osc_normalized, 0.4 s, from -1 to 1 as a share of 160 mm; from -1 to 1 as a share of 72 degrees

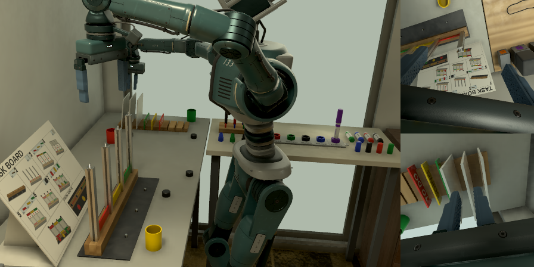R 400 -671 214, 6 -1 -100, 96 -26 6, 20. L 496 354 490, 0 0 -100, 70 71 0, 110. Base. Camera 463 1306 763, -19 -91 -37, -98 19 3

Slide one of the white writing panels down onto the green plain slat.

[0.001, -0.003, -0.012, 0.000, 0.000, 0.000, 0.64, 0.000, 0.000, 0.000, 0.000, 0.000, 0.000, -1.00, 0.000, 0.000, 0.000]
